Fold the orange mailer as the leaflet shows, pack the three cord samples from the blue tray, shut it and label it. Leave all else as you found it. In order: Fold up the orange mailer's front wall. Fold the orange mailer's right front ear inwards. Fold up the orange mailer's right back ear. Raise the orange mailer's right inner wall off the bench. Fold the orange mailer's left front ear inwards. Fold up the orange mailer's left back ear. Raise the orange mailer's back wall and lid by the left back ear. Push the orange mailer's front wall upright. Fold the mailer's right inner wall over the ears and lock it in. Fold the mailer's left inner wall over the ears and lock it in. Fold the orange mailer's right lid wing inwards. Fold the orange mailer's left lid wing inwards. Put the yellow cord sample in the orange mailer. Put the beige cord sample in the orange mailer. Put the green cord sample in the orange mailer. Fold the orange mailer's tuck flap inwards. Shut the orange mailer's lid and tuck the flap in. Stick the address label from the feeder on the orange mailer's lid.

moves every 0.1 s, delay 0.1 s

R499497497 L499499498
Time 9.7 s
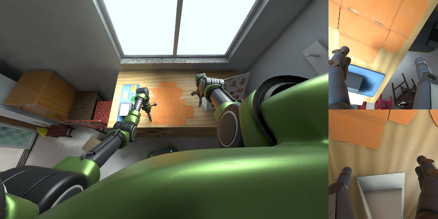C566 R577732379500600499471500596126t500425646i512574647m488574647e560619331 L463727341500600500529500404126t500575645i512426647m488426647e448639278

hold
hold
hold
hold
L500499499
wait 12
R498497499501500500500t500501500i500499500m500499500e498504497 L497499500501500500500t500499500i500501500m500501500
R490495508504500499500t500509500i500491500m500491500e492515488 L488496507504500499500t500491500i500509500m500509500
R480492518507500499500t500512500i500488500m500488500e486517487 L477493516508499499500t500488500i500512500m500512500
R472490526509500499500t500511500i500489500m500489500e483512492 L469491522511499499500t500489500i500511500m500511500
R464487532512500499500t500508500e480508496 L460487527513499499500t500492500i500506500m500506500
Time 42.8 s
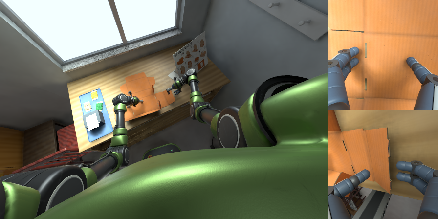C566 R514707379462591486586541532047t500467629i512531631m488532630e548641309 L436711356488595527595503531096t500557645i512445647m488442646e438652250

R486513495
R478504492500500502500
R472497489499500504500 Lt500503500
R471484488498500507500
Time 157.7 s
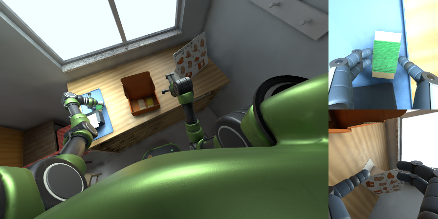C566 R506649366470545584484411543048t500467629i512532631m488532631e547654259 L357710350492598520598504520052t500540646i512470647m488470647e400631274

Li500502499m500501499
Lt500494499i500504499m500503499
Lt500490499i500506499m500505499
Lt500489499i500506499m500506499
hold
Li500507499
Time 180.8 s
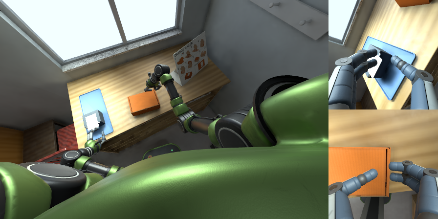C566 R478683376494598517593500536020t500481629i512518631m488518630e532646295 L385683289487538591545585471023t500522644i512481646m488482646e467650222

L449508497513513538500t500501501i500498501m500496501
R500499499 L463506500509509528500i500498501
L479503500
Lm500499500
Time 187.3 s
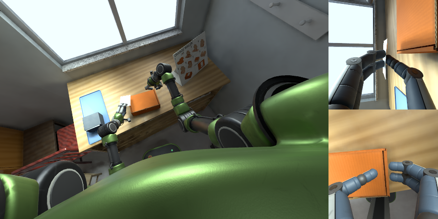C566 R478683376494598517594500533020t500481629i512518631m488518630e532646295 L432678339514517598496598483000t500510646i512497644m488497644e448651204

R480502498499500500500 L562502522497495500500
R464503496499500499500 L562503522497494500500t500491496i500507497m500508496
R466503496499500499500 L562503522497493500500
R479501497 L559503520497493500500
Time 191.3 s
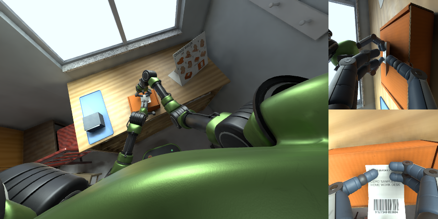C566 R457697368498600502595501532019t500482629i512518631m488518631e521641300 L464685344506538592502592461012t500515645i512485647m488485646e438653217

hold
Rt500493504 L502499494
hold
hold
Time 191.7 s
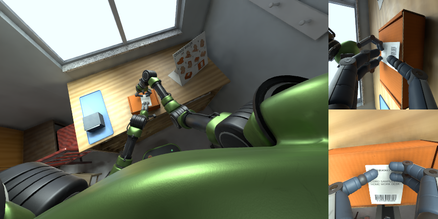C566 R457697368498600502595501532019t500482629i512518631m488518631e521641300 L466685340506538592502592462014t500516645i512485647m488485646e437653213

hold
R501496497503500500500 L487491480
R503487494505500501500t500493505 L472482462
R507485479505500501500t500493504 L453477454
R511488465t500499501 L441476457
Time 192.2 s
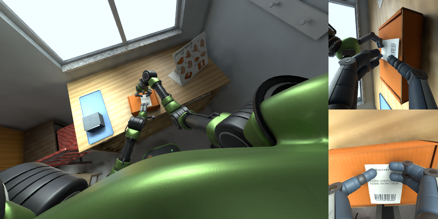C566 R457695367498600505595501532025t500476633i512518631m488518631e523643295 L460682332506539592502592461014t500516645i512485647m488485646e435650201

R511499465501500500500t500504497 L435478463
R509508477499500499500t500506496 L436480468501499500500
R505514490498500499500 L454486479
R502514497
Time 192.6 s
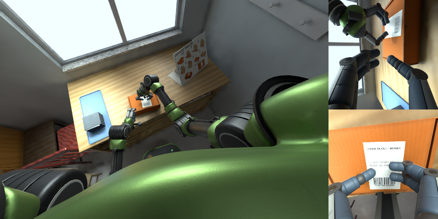C566 R460695358498600507595500532022t500479630i512518631m488518631e527647290 L440675321507538592503592461014t500516645i512485647m488485646e448646191

R501510499
R500503499 L498500498
R501495498 L500500498
R502488495501500500500t500499501
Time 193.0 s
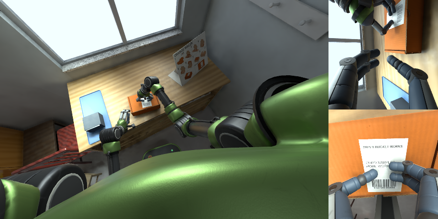C566 R460697357498600505595500532020t500482629i512518631m488518631e527647289 L436674319506538592503592462014t500516645i512485647m488485646e449646190

R506486484505500502500
R510490473508500503500
R510499474508500503500
R506507483
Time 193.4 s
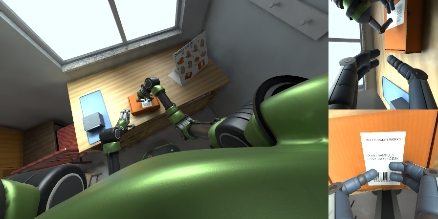C566 R462694353497600509595500532021t500481629i512518631m488518631e530649283 L436674319506538592503592462014t500516645i512485647m488485646e450646190

R502511494
R500513499
R500509500
hold
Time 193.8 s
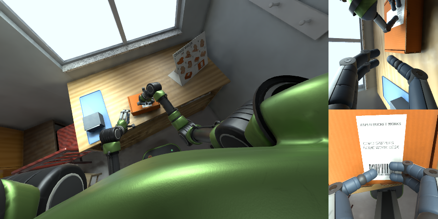C566 R463697350495599514595500532020t500481629i512518631m488518630e534651279 L436674319506538592503592462014t500516645i512485647m488485646e449646191

hold
hold
R501488499t500490501i500509500m500510501 L493490492t500509500i500491500m500491500
R505474499501500500500t500478505i500517504m500521505 L486482486t500517500i500483500m500483500
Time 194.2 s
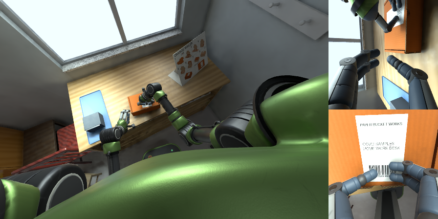C566 R463698350495599514595500532020t500481629i512518631m488518630e533651279 L435674319506538592503592462014t500516645i512485647m488485646e450646191

R522461502505500501500t500474513i500520513m500524513 L487482485t500524500i500476500m500475500
R543457503509500503500t500485512m500515512 Lt500521500i500478500m500478500
R559457505511500504500t500496508m500505508 L498495496
R566458505513500504500t500499504i500505504m500502504
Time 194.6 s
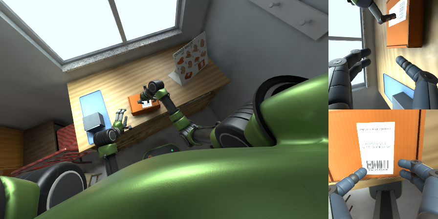C566 R471686351493598519595500532067t500457641i512539642m488542642e539653274 L432669315506538592503592462062t500540646i512462647m488461647e454645189

R567459506513500504500
R564461506513501503500 Lm500499500
R546472504509500502500t500499501
hold
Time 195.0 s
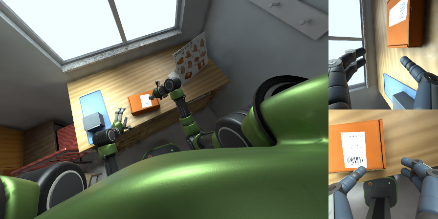C566 R492673353488594533595501532070t500456644i512543645m488543645e545654265 L431669315506538592503592462070t500544645i512457647m488457646e454645190

R509495500502500500500
R502498500
hold
hold
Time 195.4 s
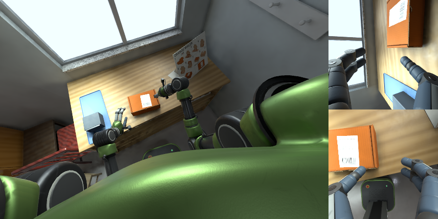C566 R496670353488593536595500532070t500456644i512543645m488543645e546654265 L431669315506538592503592462070t500544645i512457647m488457646e454645190

hold
hold
hold
hold
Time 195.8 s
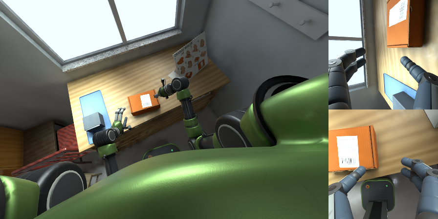C566 R496670354488593536595500531070t500456644i512543645m488543645e546654265 L431669315506538592503592462070t500544645i512457647m488457646e454645190

hold
hold
hold
hold
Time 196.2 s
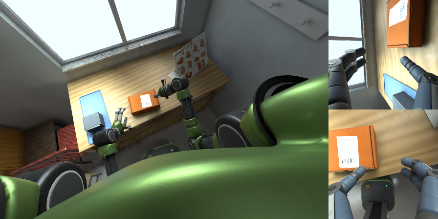C566 R496670354488593536595500531070t500456644i512543645m488543645e546654265 L431669315506538592503592462070t500544645i512457647m488457646e454645190

done
